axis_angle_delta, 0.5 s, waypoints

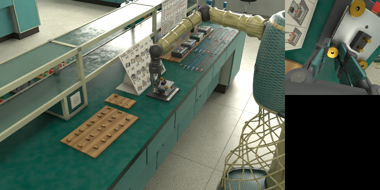R 747 -273 922, 0 0 -100, -97 24 0, 21. Base. Camera 674 1484 1934, 8 -84 -53, -100 -9 0

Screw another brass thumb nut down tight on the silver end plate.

position: 0.0 0.0 0.1; rotation: 0.00 0.00 -1.00 57.8; gripper: 1.7
base: 0.0 0.0 0.0
